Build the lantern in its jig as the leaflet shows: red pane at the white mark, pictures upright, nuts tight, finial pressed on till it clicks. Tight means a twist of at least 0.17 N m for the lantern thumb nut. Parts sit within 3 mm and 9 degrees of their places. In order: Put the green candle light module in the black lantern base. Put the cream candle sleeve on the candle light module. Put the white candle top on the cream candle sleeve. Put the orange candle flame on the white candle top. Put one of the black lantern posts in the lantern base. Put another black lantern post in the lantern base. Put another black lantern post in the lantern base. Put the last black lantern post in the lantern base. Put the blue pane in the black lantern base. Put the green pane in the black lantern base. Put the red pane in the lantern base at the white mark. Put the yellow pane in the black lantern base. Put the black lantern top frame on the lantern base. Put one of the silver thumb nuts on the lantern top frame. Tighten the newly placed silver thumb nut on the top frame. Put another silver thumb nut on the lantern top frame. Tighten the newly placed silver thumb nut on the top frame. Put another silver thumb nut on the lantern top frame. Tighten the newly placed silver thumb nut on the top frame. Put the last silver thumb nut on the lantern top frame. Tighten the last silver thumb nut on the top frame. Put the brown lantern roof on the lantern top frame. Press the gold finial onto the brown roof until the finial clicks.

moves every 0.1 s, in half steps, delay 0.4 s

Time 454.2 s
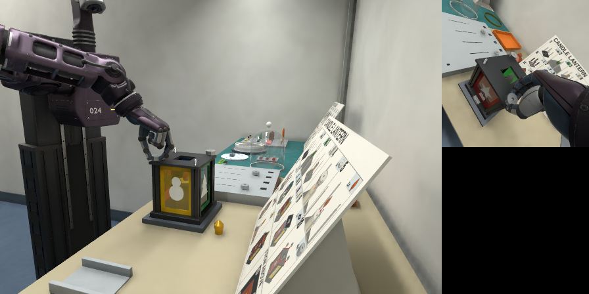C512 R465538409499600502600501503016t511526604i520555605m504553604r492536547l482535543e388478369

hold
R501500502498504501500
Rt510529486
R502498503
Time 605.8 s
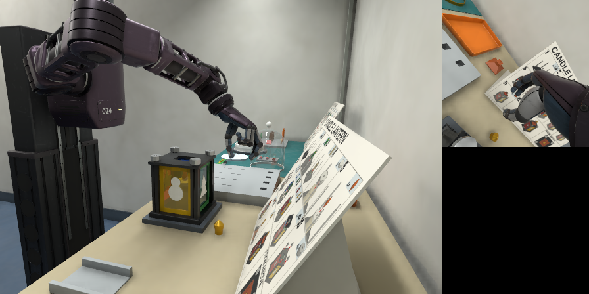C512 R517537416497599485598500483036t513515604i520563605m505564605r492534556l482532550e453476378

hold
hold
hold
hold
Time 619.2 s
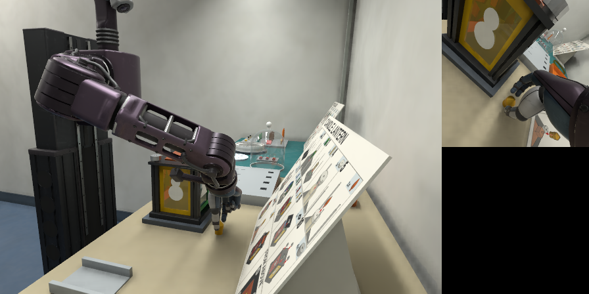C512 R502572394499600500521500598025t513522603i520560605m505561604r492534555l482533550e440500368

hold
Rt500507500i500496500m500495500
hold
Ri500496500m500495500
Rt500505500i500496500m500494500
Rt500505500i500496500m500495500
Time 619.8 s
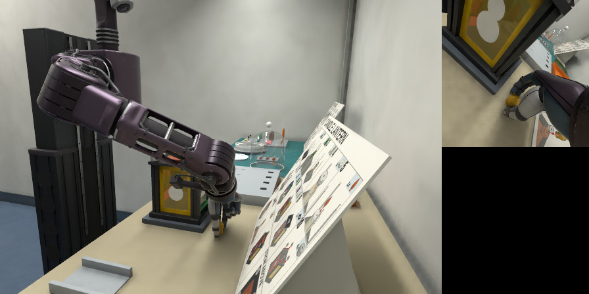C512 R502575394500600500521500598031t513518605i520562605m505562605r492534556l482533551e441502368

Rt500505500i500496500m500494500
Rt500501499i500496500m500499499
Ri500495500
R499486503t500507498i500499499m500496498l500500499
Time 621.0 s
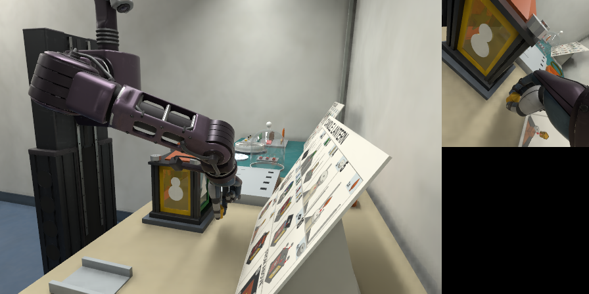C512 R502563394500600500521500598011t513530604i520554606m505552606r492534554l482533549e438496366

R466400538r500500498l500500498
R452420552r500500498
R440440566
R434460574
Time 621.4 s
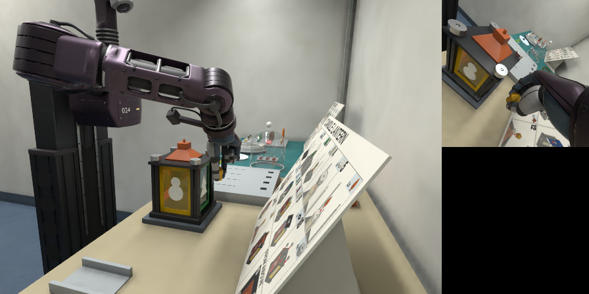C512 R501541395500600500521500598010t513529604i520553605m505551605r492534551l482533546e434486364

R433472573r499501499l500501499e465486495
R444486561
R462500544
R479508526
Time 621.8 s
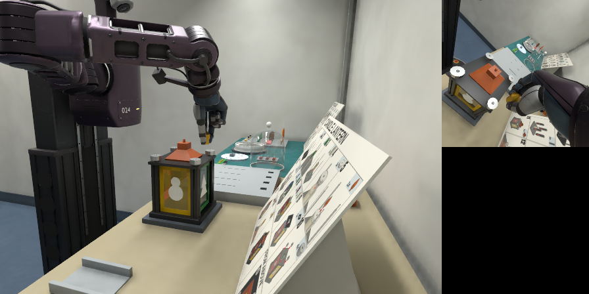C512 R492525405501600500521500598010t513529604i520553605m505551605r492534549l482533544e427480363

R491512511r500501499l500501499
R497510505
hold
hold
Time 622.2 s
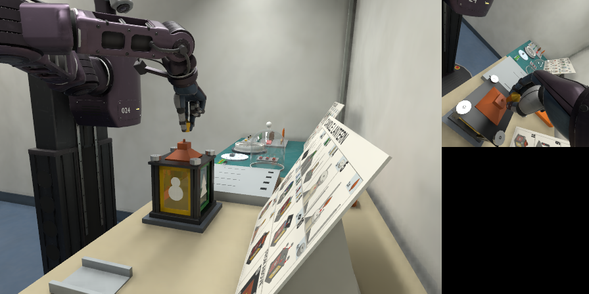C512 R481521417501600500522500598010t513529604i520553605m505551605r491534548l482534543e421479362

hold
R501504497511500501500
R504510492520500502500
R502508493517500501500t500516494m500490495r500501500
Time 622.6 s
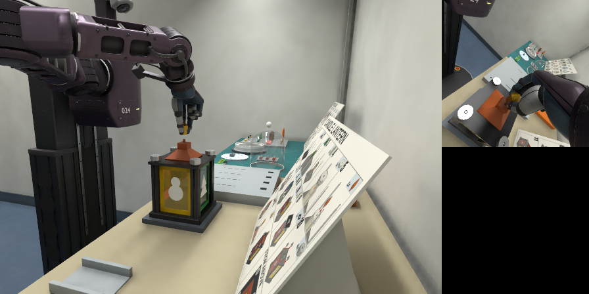C512 R480523418500600500521500598010t513529604i520553605m505551605r491535547l482535543e420479362

hold
hold
R501500504t500514495i499493498m499492496
Rt500511497i499494499m499493497
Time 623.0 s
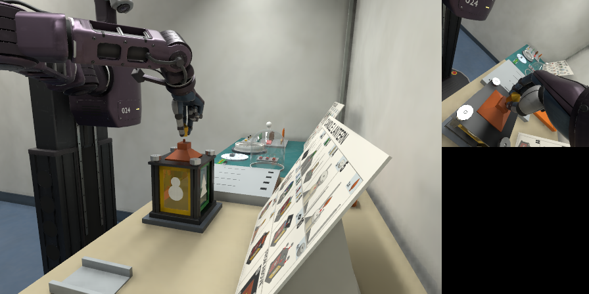C512 R480524417499600508521492597010t513529604i520553605m505551605r491535547l482535543e419481361

Ri499494498
hold
Rt500512496
hold
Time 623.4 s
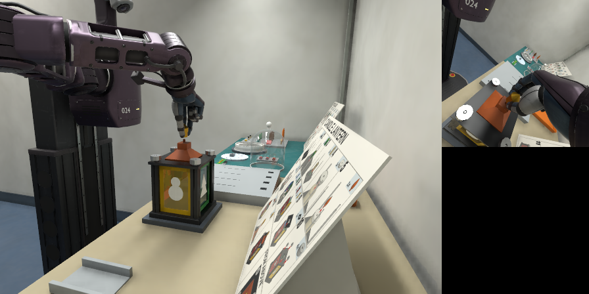C512 R480524417500599510521490597010t513529604i520553605m505551605r492536547l482535543e419482361

hold
R499500503499500504500
R499502503
R499506503
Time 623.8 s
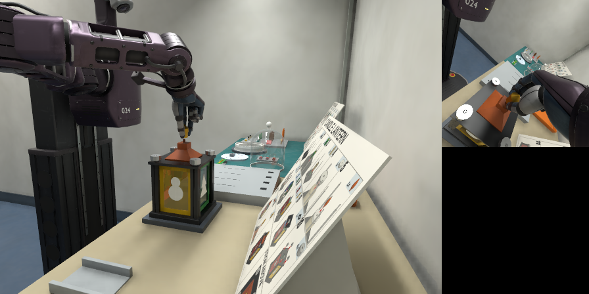C512 R480524417500599510521490597011t513529605i520553605m505551605r492536547l482535543e419482361

R499510503
R499510503
R501510502
R501510502
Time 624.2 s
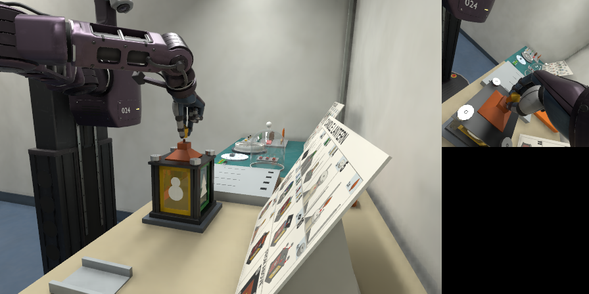C512 R480525417498599510522491597010t513529605i520552605m505551605r492536547l482535543e420482361

R501508502
hold
hold
Rt502514495i499494498m500491496
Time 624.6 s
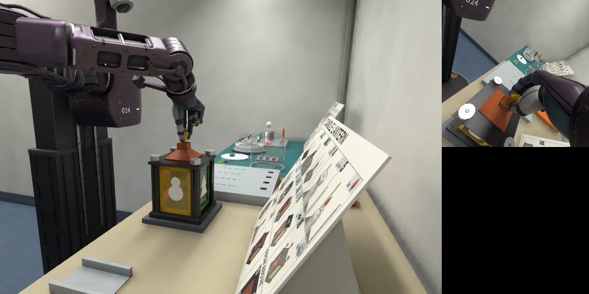C512 R480527417498599510522491597010t513529605i520553605m505551605r492536547l482535543e420483361

R499502503t503520492i498490497m500488494
R499504503t503521492
Rm499488494
R501506502t502522491i498489496
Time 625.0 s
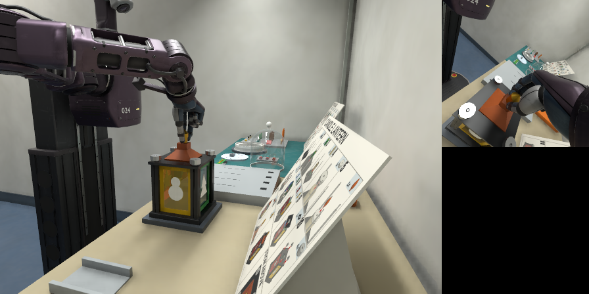C512 R480528417498599510522491597010t513529605i520553605m505551605r492536547l482535543e420483361

Rt502525489i498487495m498486493
R499506503t503527487i498485494m498484492
R501508502t503529486m499484491
Rt504528486
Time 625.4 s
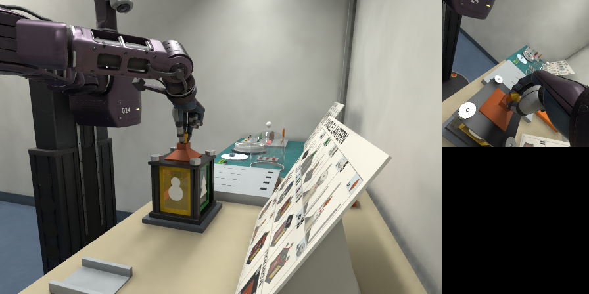C512 R480528417498599510522491597009t513530604i520553605m506551605r492536547l482535543e420483361

Ri497481493m503491495
hold
Rt502525488i496479492
R499500503
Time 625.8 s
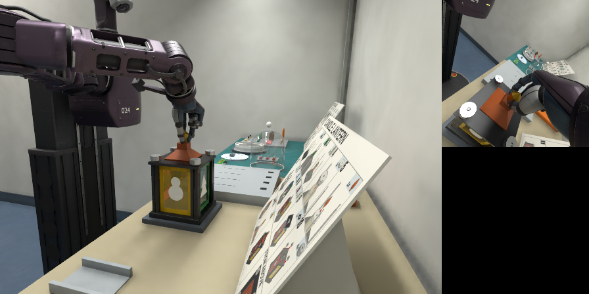C512 R480528417498600510522491597004t513533603i520554605m501545602r492536547l482535543e420483361

hold
hold
hold
R499500503t500525488i497478491m501492495
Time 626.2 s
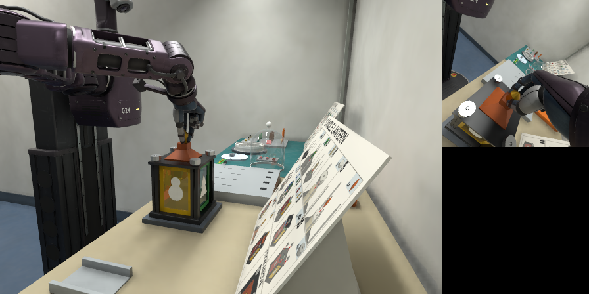C512 R481528416498600510522491597005t515533603i521555606m504545603r492536547l482535543e420483361

hold
R499500503
Rt498525488m499493496
hold
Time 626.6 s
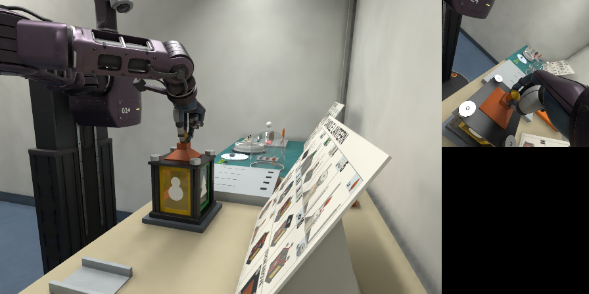C512 R480528416498599510521491597005t515533604i520555606m504545603r492536547l482535543e420483361

Ri491479490
Rm500491495
hold
hold
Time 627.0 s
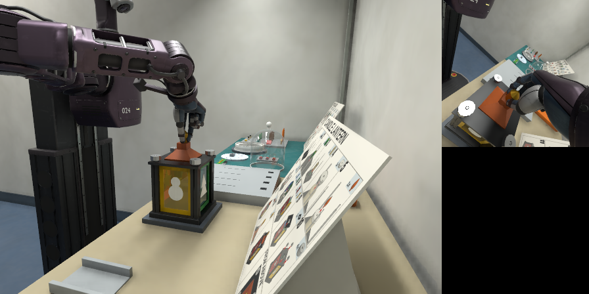C512 R481528416498600510522491597003t515533604i525553605m505545603r492536547l482535543e420483361

hold
Rt501526487i490478490m501491496
hold
Rt507523487i493490496m501492496
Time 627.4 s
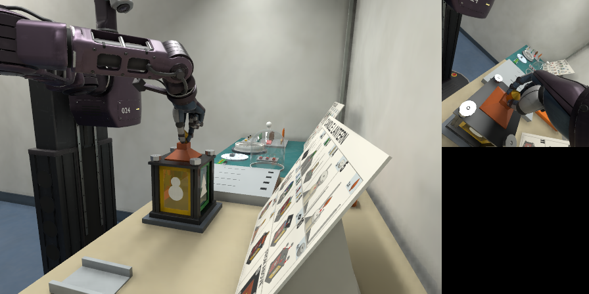C512 R480528416498600509522491597001t514534603i526551604m503543602r492536547l482535543e420483361

Rt505508495i495495498m501500499r500499502l500500502
Rt503487501i496507500m501514502r500499503l501498506
Rt501476502i497511500m501521503r500499505l500498504
Rt500473503i497510500m501524505r500499503
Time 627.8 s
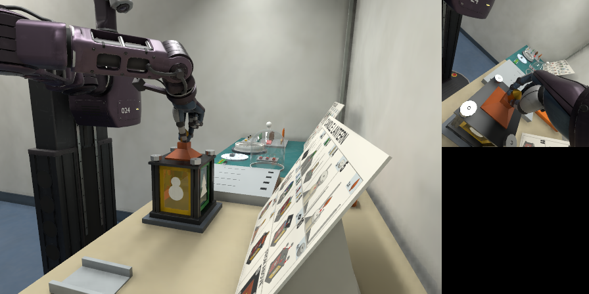C512 R480528416498600510522491597000t509537602i524551605m503543603r492536547l482535543e420483361

Rt500483501i497505499m502526504l500500501
Rt500494501i498502500m502509501r500500502
Rm501501500l501500501
Rt500501500m500496500r500500502l500500501
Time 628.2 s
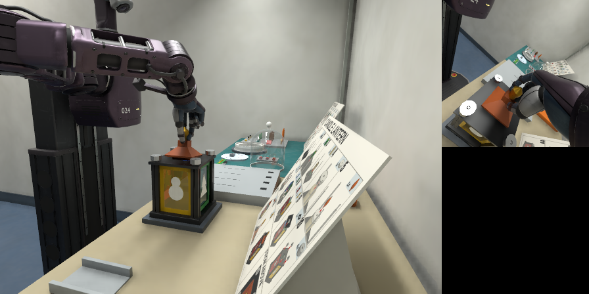C512 R480528416498599510522491597023t513523604i522563606m504554603r492535551l482533547e420483361

Ri500499500r500500502l500500501
Rl500500501
Rl500500501
Rr500499501
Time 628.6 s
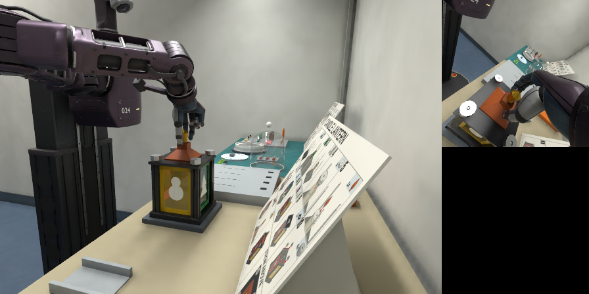C512 R480528416498599510521491597043t513512605i520566605m505568605r492535553l482533548e420483361

R501498502l501500501
R499484503
R497464505497500499500
R495454510491500497500
R494456513482500496500
R495470510484500497500
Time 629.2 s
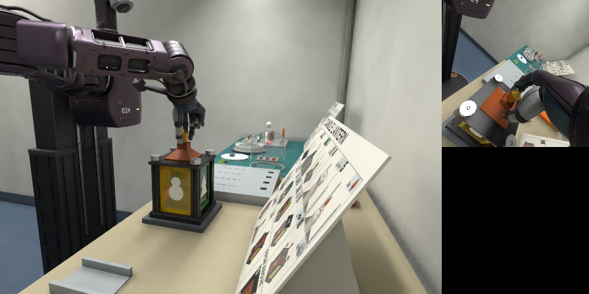C512 R480528416498599510522491597040t513513604i520566605m505566605r492534556l482533550e420483361

hold
hold
hold
Rt500505500i500495500m500495500
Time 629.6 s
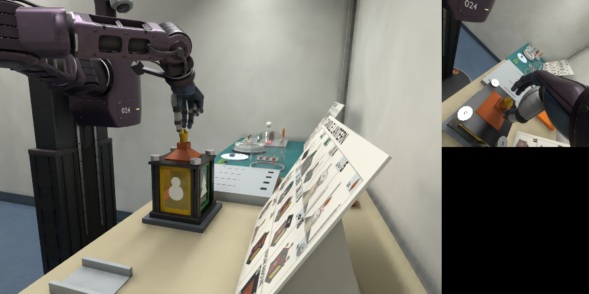C512 R480520418500600502521498598040t513513604i520566605m505566605r492534556l482533550e420480361

hold
Ri500495500m500495500
Rt500504500i500495500m500495500
Rt500504500i500495500m500495500
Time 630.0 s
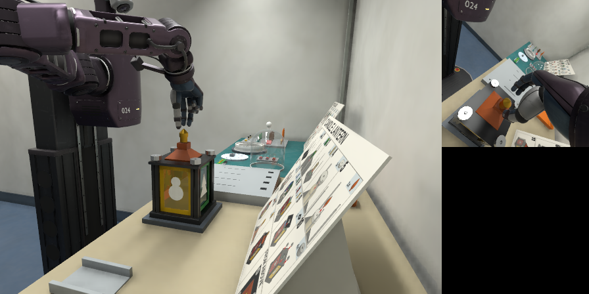C512 R479519418500600501521499598040t513513604i520566605m505566605r492534556l482533550e420479362

Ri500494500m500495500
Rt500504500i500494500m500495500
Rt500504500i500494500m500495500
Rt500504500i500494500m500495500
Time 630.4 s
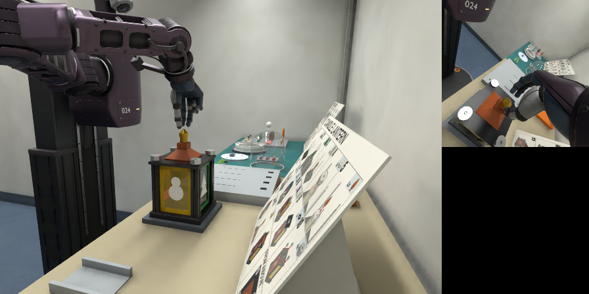C512 R479519418500600501521499598028t513519604i520559605m505559605r492534556l482533550e420479362

Rt500504500i500494500m500495500
Rt499504500i500494500m500494500
Rt499504500i500494500m500494500
Rt500505500i500494500m500494500
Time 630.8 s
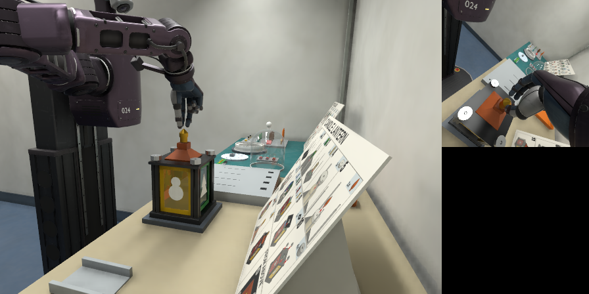C512 R479519418500600501521499598017t513523604i520552606m505553605r492534556l482533550e420479362

Rt500505500m500495499
Rt500505500
Rt500505500m500498500
Rt500505500
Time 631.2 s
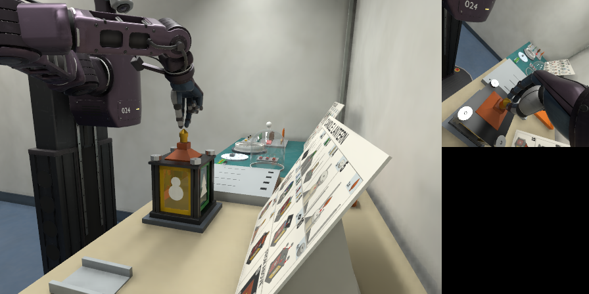C512 R479519418500600501521499598005t512528604i520545606m505546606r492534556l482533550e420479362

R499502503t500503499i500499500m500499500
R499506503t501512495i499496498m499494497r500500498l500500499
R499508503t502518492i497492496m499491495r500500497l500500498
R501508502t504531483i495486493m499485491
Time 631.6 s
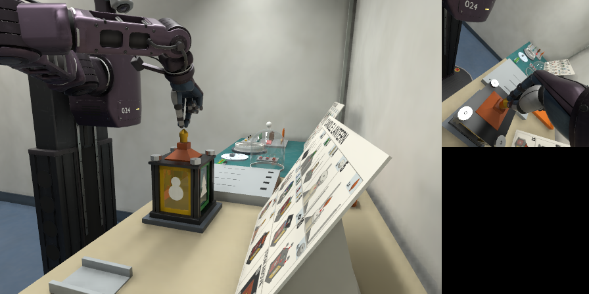C512 R479519418500600501521499598000t512532605i520541605m505542605r492534556l482533550e420479362

R501508502r500500497l500500498
R501508502t505527485i496486493l501500498
R499510503t504524485m499488492r500500498
R499510503t504523486r500500498l500500498
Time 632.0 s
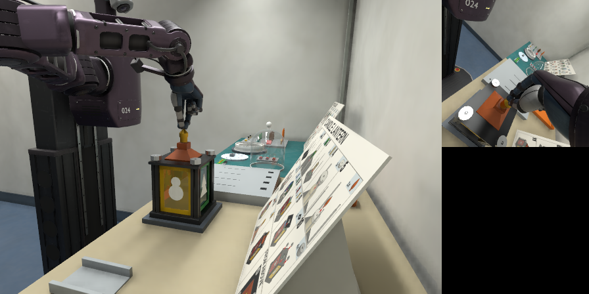C512 R479520418500600501521499598000t512537603i519540605m504540605r492534554l482533549e420479362

R499512503t504522486i495486492r500500498
R499500503t503517491i495487494m499491494r500500498l500500498
Rt502512494i497490495m499493496r500501499l500501499
Rt501510496i497495498m499495497
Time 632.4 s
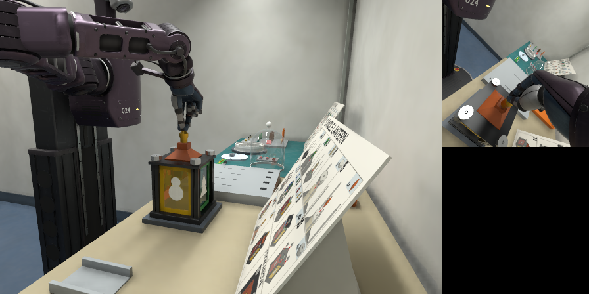C512 R479521417501600501522499598000t513541602i519539605m505539604r492533551l483533546e420480361

Rt501508497i498496498m499496498r500502500
Rt502511496i500495498l500500501
Rt503513494i499493497m500494496
R499492504t503511495i499497499m500496497r500500501
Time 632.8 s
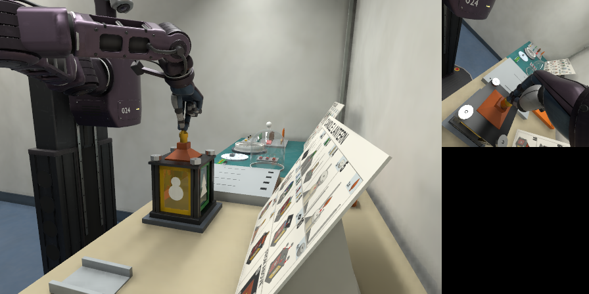C512 R480521417500600501522499598000t512539603i518539604m506539604r492534549l482534544e420480361

R499470504t502499499i501505501m501506500r500500502l500500501
R505450509t501482502i501519502m501519502l500500502
R514442525t500473502i501523501m501526502r500498503l500500503
R529450543t500475502m501521501r500498503
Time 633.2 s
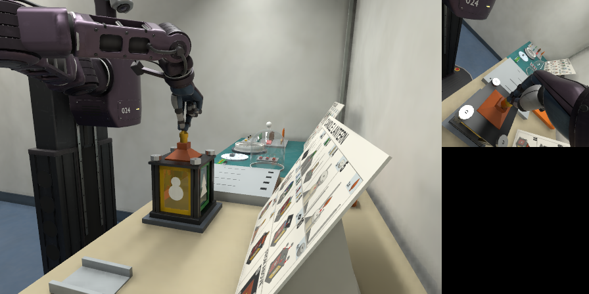C512 R479521417500600501522499598000t512540603i519538604m504539604r492535549l482534545e420480361

R542470564i500513499r500499504
R551486578l501499502e576466532
R555494583t500498500m500501500e580466539
R550494576
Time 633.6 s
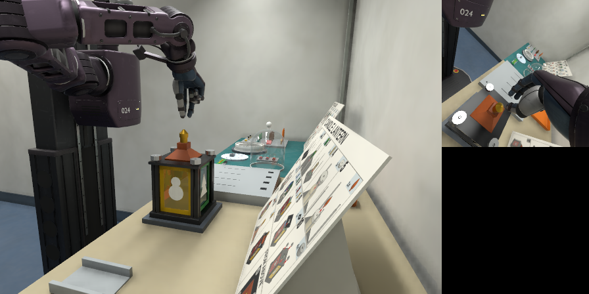C512 R481512420500600501521499598023t513522604i520557606m505559606r492534552l482534548e422477362

R539496561
R524496541
R511498520
hold
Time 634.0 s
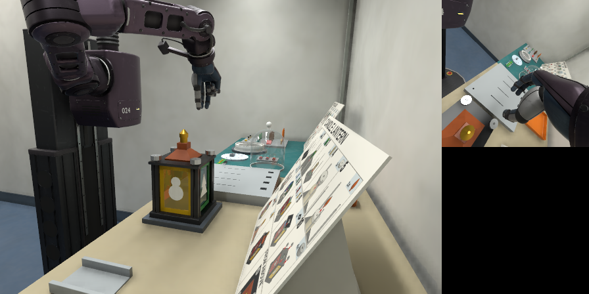C512 R491509435500600500521500598039t513513604i520565606m506565605r492534556l482533550e437470368

hold
hold
hold
hold
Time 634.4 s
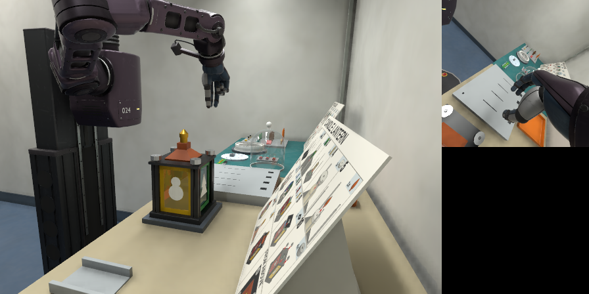C512 R496508442500600500521500598040t513513604i520566606m505565605r492534556l483533550e445468373

hold
hold
hold
hold
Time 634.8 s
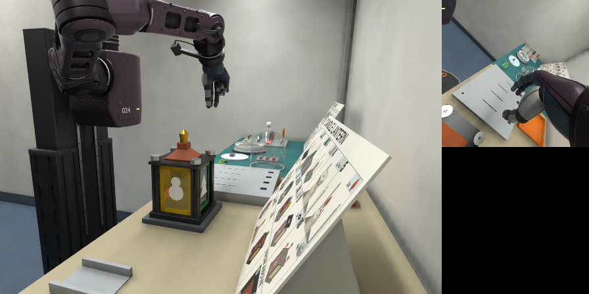C512 R496508442500600501521499598040t513513604i520566606m505565605r492534556l483533550e445468373

hold
hold
hold
hold
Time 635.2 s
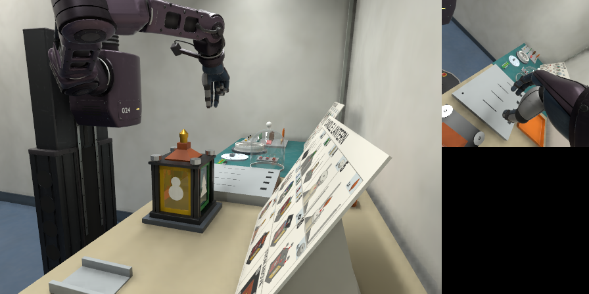C512 R496508442500600501521499598040t513513604i520566606m505565605r492534556l483533550e445468373

done
